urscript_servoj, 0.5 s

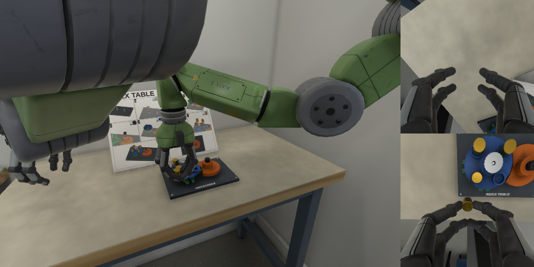R joints -39 -18 47 77 130 135 -90, 365 37 900, 0 1 -100, -19 -98 -1, 13, tips 19 -14 146, 18 16 146, -18 5 142, -18 -5 142. L joints 15 8 39 57 132 132 -105, 542 322 922, 0 0 -100, 74 -67 0, 43, tips 18 30 146, 18 -30 146, -18 -30 146, -18 30 146. Torso joints 801. Base. Camera -24 217 1183, 78 -51 -37, -56 -83 -3
servoj([-0.6870, -0.3094, 0.8231, 1.3519, 2.2649, 2.3606, -1.5722]) # right
rq_move(228) # right
set_thumb([0.019, -0.014, 0.146]) # right
set_index([0.018, 0.016, 0.146]) # right
set_middle([-0.018, 0.005, 0.142]) # right
set_ring([-0.018, -0.005, 0.142]) # right
servoj([0.2636, 0.1404, 0.6883, 0.9951, 2.3042, 2.2991, -1.8391]) # left
rq_move(168) # left
set_thumb([0.018, 0.030, 0.146]) # left
set_index([0.018, -0.030, 0.146]) # left
set_middle([-0.018, -0.030, 0.146]) # left
set_ring([-0.018, 0.030, 0.146]) # left
set_torso([0.801])
set_base([0.000, 0.000, 0.0000])

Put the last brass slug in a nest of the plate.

servoj([-0.4482, -0.4492, 0.9890, 1.3104, 2.2628, 2.3486, -2.2829]) # right
rq_move(255) # right
set_thumb([0.018, 0.003, 0.138]) # right
set_index([0.018, -0.009, 0.134]) # right
set_middle([-0.018, -0.009, 0.136]) # right
set_ring([-0.018, 0.008, 0.135]) # right
servoj([0.2639, 0.1411, 0.6873, 0.9947, 2.3046, 2.2977, -1.8387]) # left
rq_move(166) # left
set_index([0.018, -0.030, 0.147]) # left
set_middle([-0.018, -0.030, 0.147]) # left
set_ring([-0.018, 0.030, 0.147]) # left
set_base([0.000, 0.000, 0.0004])
